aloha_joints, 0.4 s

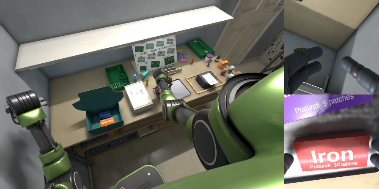R joints 22 31 48 -41 -67 -90, 610 -503 825, 11 -1 -99, 12 99 0, 106, tips 0 -62 145, 12 61 147, -12 61 147. L joints 0 17 116 -34 -100 -81, 641 267 1123, 64 -9 -76, -12 97 -22, 25, tips 0 21 145, 12 -20 147, -12 -21 147. Torso joints 716. Base. Head -28 55. Camera 99 -35 1710, 50 -27 -82, -47 -89 0
[0.000, 0.290, 2.016, -0.592, -1.751, -1.405, 0.20, 0.000, 0.021, 0.145, 0.012, -0.020, 0.147, -0.012, -0.021, 0.147, 0.387, 0.533, 0.840, -0.709, -1.162, -1.572, 0.84, 0.000, -0.062, 0.145, 0.012, 0.061, 0.147, -0.012, 0.061, 0.147, 0.716, 0.000, 0.000, 0.000, -0.484, 0.962]

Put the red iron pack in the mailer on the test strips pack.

[0.000, 0.290, 2.015, -0.592, -1.751, -1.405, 0.20, 0.000, 0.021, 0.146, 0.012, -0.021, 0.148, -0.012, -0.021, 0.147, 0.387, 0.541, 0.821, -0.711, -1.158, -1.567, 0.77, 0.000, -0.057, 0.146, 0.012, 0.058, 0.147, -0.012, 0.058, 0.147, 0.716, 0.000, 0.000, 0.000, -0.483, 0.962]
